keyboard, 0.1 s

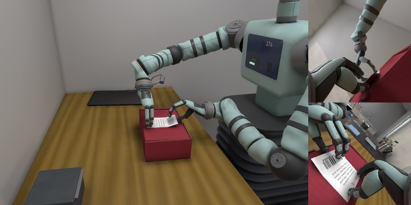R -19 389 716, 0 100 0, 12 0 -99, 40, tips 14 13 105, 18 67 105, 3 65 105. L 72 379 728, -81 57 -11, 56 82 7, 22, tips 14 -21 105, 18 -54 105, 3 -55 106. Base. Camera 481, 0 40 91, 100 0 0

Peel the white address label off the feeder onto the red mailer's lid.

R> d1 r5 L> d8 r6 s8 e1 l1 z2
